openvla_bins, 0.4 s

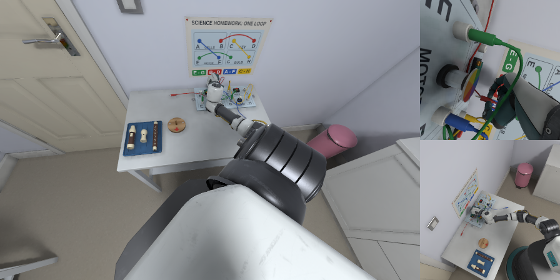R 58 -345 858, 59 -32 74, -72 -63 30, 2, tips 18 31 107, 20 52 109, 7 45 62, -10 43 56, -22 42 51. Base. Head -52 57. Camera 639, 7 -50 -87

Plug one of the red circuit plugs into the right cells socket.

126 127 132 142 132 127 0 128 128 128 128 128 128 128 128 128 128 128 128 128 128 128 128 128 128 128 128
